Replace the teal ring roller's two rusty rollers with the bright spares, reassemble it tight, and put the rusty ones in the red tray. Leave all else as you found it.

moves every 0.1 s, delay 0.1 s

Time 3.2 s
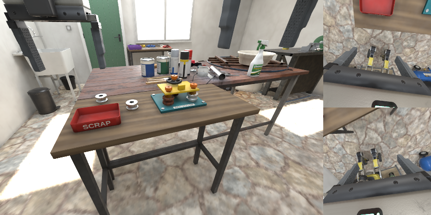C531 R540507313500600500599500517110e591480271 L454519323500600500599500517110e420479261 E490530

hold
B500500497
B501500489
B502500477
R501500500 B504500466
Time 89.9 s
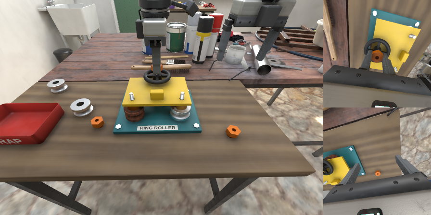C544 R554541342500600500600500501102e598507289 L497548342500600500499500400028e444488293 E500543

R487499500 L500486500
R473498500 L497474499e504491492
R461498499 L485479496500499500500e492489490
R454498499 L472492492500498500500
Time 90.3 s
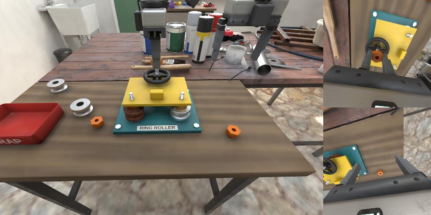C544 R547540342500600500600500501102e592505292 L496541342500600500499500400028e443484290 E500543

R450497500 L461504490500497500500
R451497499 L455512488500497500500
R451498499e463492511 L455517488500498500500
R451498499500500500500 L456520488499498500500
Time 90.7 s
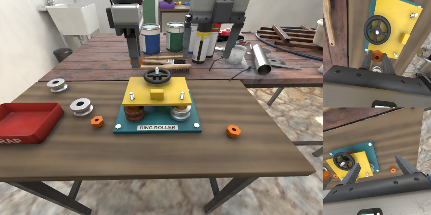C544 R525539342500600500600500501102e577502298 L478544337501600500503500400028e425482285 E500543

R451499500 L460526489499497501500e461512493
R452502500 L465532491500497501500e465516496
R458512499 L473539493500497500500e471520500
R467522499 L481542494e477523505
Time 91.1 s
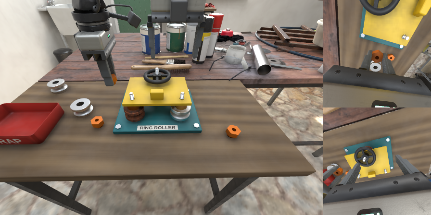C544 R504540342500600500600500501102e559502301 L462557333500600500507500400028e410489283 E500543

R482528501 L489540497500499500500e487520507
R495528500 L495535499e493517508
R501525500 L498524499e495515508
R501519500 L499512500e496511505
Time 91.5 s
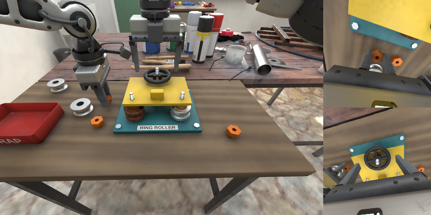C544 R497552342500600500600500501102e557507304 L457574331500600500509500400028e405497286 E500543

R500510500 L500505500e498506502
hold
R500500500
R500500499500500500460
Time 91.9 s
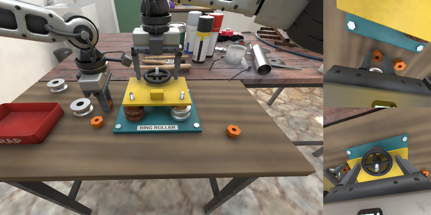C544 R497555342500600500600500501102e558508304 L457575331500600500509500400028e405498287 E500543

R500500500500500500460
R500499500500500500460
R500500500500500500490
R500500500500500500490
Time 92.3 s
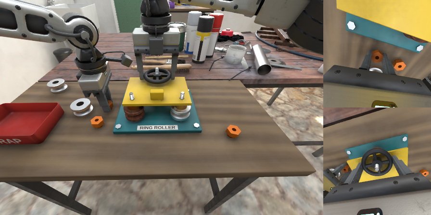C544 R497555342500600500600500501083e558508304 L457575331500600500509500400028e405498287 E500543

R500500500500500500490
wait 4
R500490500 L500500500500500500512
R500481500
R500478500
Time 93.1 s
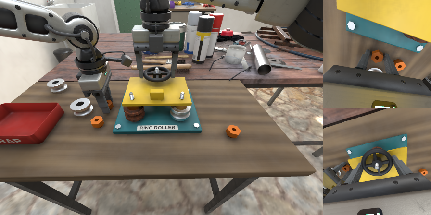C544 R497551342500600500600500501083e557507303 L457575331500600500509500400040e405498287 E500543

R500479500
R500478500
R502477500 L500498500
R512479500500499500500 L500488500
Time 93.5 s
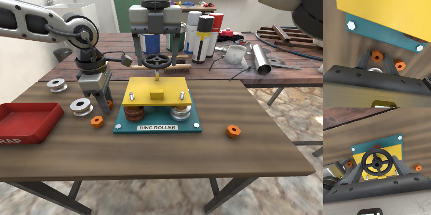C544 R497542342500600500600500501083e555503302 L457575331500600500509500400040e405498287 E500543

R525483500 L500478500500501500500
R537495501500498500500 L501480500500507500500
R544507501 L500487500500514500500
R547514501499498500500e544506494 L500490500500517500500
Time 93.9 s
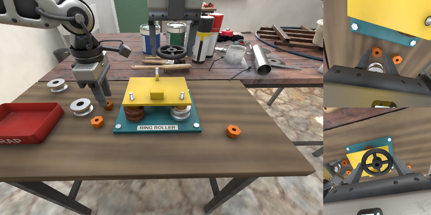C544 R512539342500600501600500504083e568502300 L457567331500600500498500400040e404496285 E500543

R547516500499497500500 L501489500500518500500
R546519500 L502489500500519500500
R544522501500498500500 L502490500500519500500
R540527501500498499500 L502490499500519500500
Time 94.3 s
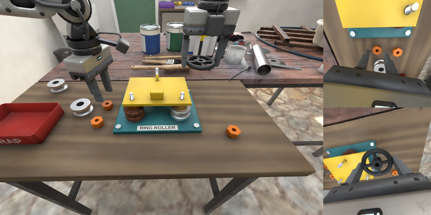C544 R532548342499600500600501507083e587507296 L458563331500600500470500405040e404497284 E500543

R535532501500498499500 L502490499500518501500
R528538501500498500500 L502490499500518500500
R521542500500498500500 L503490499500519500497
R513540500e512515496 L503490499500519500500
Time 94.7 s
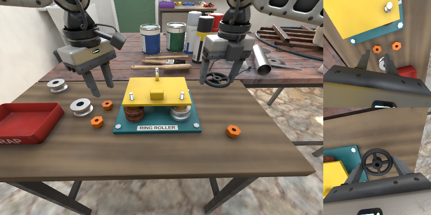C544 R545564342500600500599500511083e597516293 L459558331500600500444500417037e403497285 E500543

R506534500 L504491499500518500500
R502522500 L505491499500518500500
R500512500 L505491499500519500500
R500505500 L505491498500519500500
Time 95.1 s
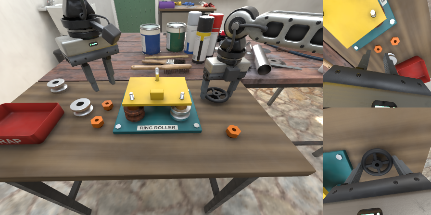C544 R547575342500600500599500511083e599520293 L461554330500600500422500437037e404497285 E500543

L506491498500518500500
L507492498500518500500
L507493498500519500500e505496501
L507493498500519500500
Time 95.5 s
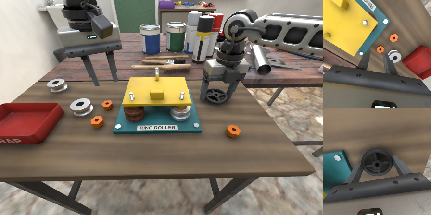C544 R547576342500600500599500511083e599520293 L464550329500600500408500462037e406496286 E500543

L508493498500518500500
L509494497500518500500
L509494497500519500500
L509495497500519500500
